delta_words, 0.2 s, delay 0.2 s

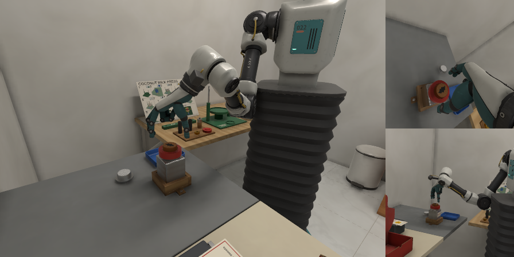R -68 212 518, 0 100 0, -99 0 11, 88, tips 15 -4 124, 23 97 125, 6 99 125, -10 40 66, -22 39 59. Camera 387, 0 35 94, 100 -1 0

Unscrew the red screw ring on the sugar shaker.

R down 26 away 1 cw 17 close 1t500500500i501500500m501498500r500500500l500500500
